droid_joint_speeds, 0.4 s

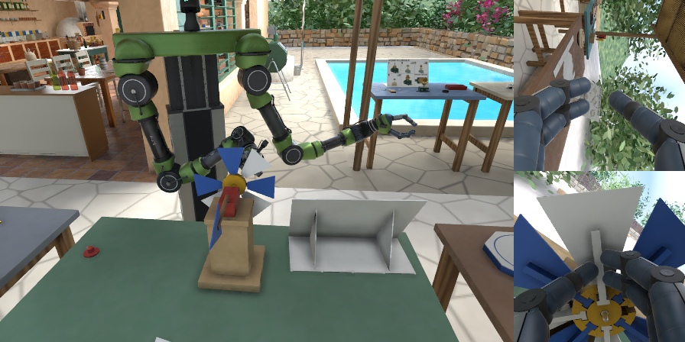R joints -74 4 120 -61 -86 101, 409 89 330, 90 -42 10, -37 -63 69, 2, tips 0 -10 144, 12 9 146, -12 10 146. L joints 85 20 86 -52 43 -111, 284 881 334, 70 71 -6, 8 1 100, 17, tips 0 18 145, 12 -17 147, -12 -16 146. Torso joints 553. Base. Camera 1340 -194 797, -85 28 -44, 33 95 -2

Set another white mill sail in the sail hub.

[0.03, 0.05, -0.02, 0.03, -0.07, 0.01, 1.00, 0.000, 0.000, 0.000, 0.000, 0.000, 0.000, 0.000, 0.000, 0.000, 0.00, 0.00, 0.00, 0.00, 0.00, 0.00, 0.86, 0.000, 0.000, 0.000, 0.000, 0.000, 0.000, 0.000, 0.000, 0.000, 0.000, 0.000, 0.000, 0.000]
